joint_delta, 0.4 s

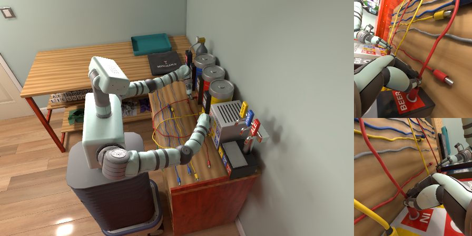R joints 79 11 -64 51 100 -58 -47, 579 115 49, 37 1 -93, -20 98 -7, 0, tips 15 32 105, 21 44 106, 5 45 107. L joints 53 42 4 41 109 -119 -84, 586 413 53, 36 -2 -93, 23 97 7, 0, tips 16 -38 103, 21 -44 106, 5 -44 105. Torso joints 236. Base. Camera 202 -747 1114, 16 67 -72, 97 -23 -1

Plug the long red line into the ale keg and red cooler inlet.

R501493504483506498487500t503536479i493480490m498480488 L533495495442476517465500t501474484i493519491m498515490 B500500500
